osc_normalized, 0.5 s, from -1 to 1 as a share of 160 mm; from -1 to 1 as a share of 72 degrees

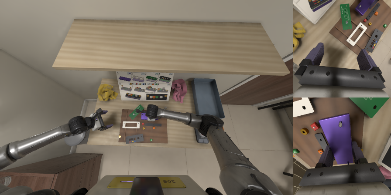R 357 -35 55, 0 0 -100, 100 -3 0, 52. L 319 264 163, 30 -57 -77, -88 -47 0, 94. Base. Head 0 69. Camera 216 0 832, 36 0 -93, 0 -100 0

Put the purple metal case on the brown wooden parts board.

[0.004, -0.002, -0.128, 0.000, 0.000, 0.000, 0.11, 0.000, 0.000, 0.000, 0.000, 0.000, 0.000, -1.00, 0.000, 0.000, 0.000, 0.000, 0.000]
